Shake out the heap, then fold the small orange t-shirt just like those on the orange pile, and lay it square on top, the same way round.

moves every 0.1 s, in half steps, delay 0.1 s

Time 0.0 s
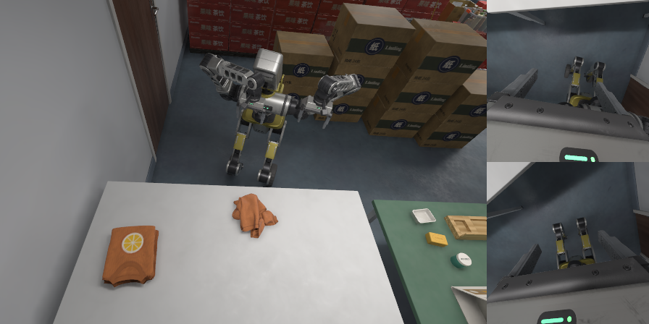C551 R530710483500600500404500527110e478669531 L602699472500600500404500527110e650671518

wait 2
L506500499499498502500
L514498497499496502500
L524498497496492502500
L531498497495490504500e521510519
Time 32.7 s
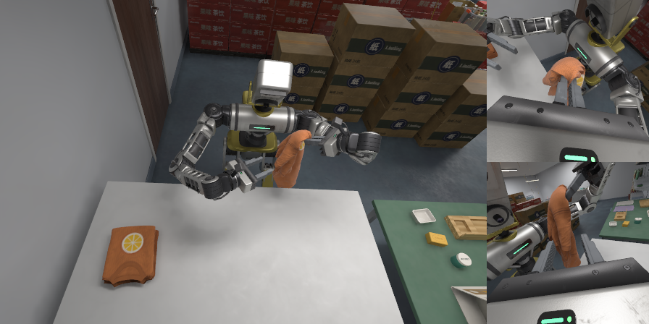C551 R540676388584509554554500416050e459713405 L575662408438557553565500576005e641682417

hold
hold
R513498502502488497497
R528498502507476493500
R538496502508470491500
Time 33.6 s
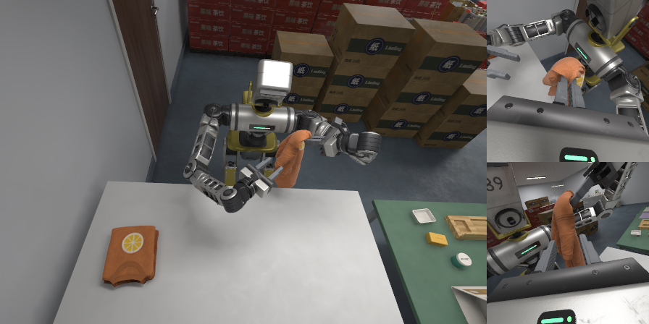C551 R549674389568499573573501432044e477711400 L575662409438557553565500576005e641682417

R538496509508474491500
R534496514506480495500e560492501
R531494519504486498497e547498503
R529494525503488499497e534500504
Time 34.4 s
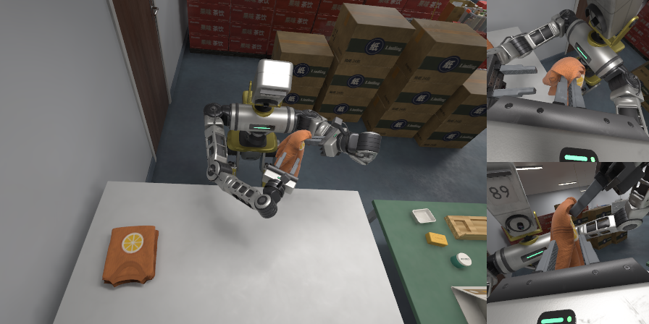C551 R563672397545488589589500455041e498709400 L575662408438557553565500576005e641682417

R514498522501490498500
R506498512
R502500504502498501500
hold
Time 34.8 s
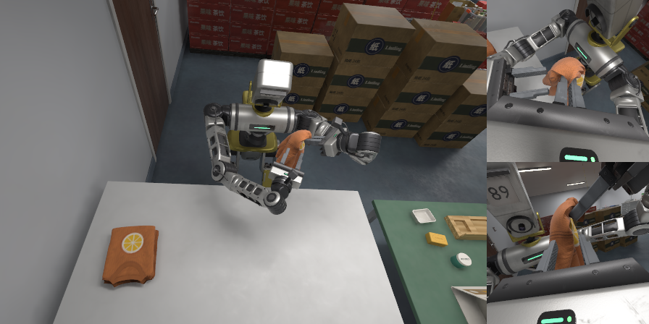C551 R566672402538487591592500461041e503709401 L575662408438557553565500576005e641682417

hold
R504498505
R508496513500500500497
R509496518
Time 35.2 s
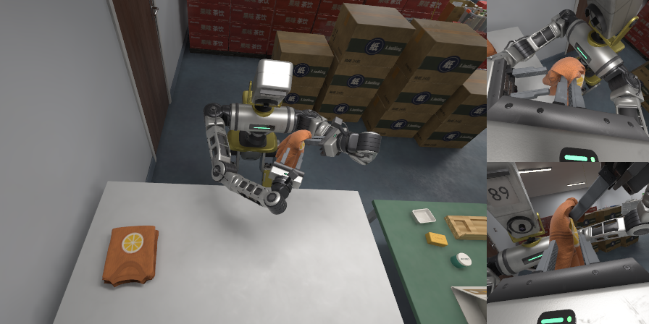C551 R567671403538486591592500461041e503710401 L575662408438557553565500576005e641682417

R511496520
R510494517
R509494516501502498500
R508496513
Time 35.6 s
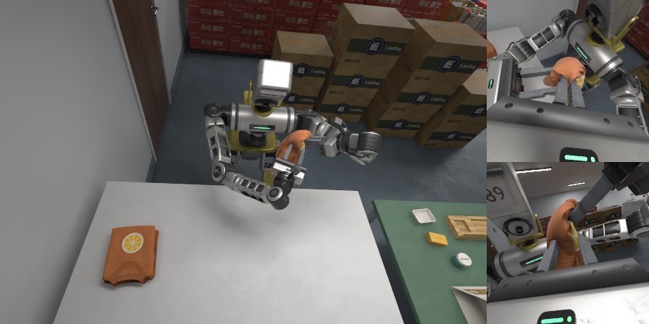C551 R569670407538486591592500462038e503711402 L575662408438557554565500576005e641682417

R504498508500500500497
hold
hold
R500500500500500500489
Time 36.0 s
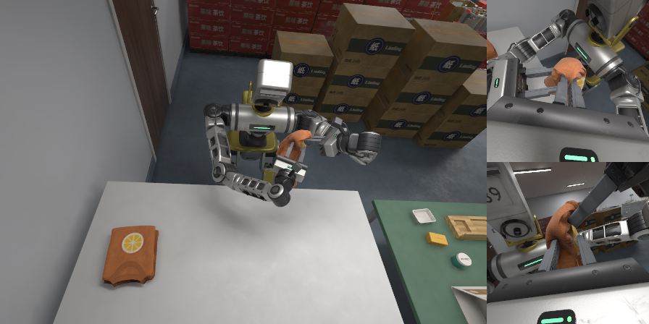C551 R570670409539486591592500461035e503712402 L575662408438557554565500576005e641682417

hold
R500500500500500500490
R500500500500500500490
R500500500500500500497
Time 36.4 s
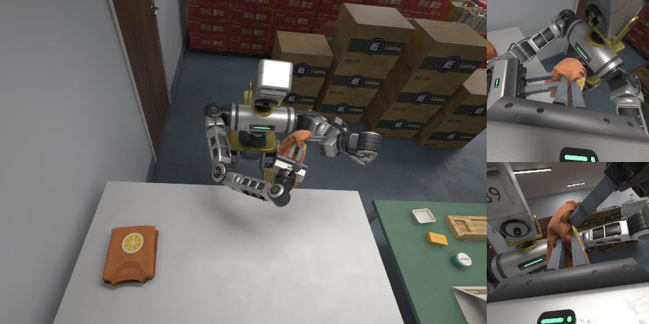C551 R570670409539486591592500461014e503712402 L575662408438557554565500576005e641682417

hold
R500500500500500500494
R500500500500500500494
hold
